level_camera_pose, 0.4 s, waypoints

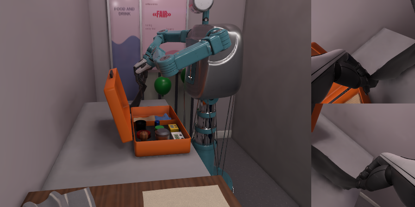R -114 344 1623, 4 100 -8, -99 2 -14, 0, tips 15 39 126, 21 51 126, 4 48 126. L -87 344 1434, 1 100 9, 99 -2 14, 0, tips 14 -39 125, 21 -49 125, 4 -49 126. Base. Camera 1340, 0 31 95, 100 0 0
R471586656504600492401502486000t500500500i500500500m500500500 L478586608501600509599498514000t500500500i500500500m500500500 B500500500

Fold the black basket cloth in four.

R481590657508599492401506486000t502515495i499491497m500495497 L488590610505599509599494514000t503485495i499508496m501505497
